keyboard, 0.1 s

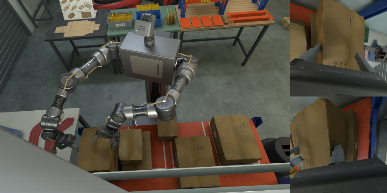R -480 1056 301, 50 83 -24, -87 46 -19, 0. L -311 1021 324, -48 79 -37, -87 -46 16, 110. Base. Camera 1318, -5 84 54, 100 6 0

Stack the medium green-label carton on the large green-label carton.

-
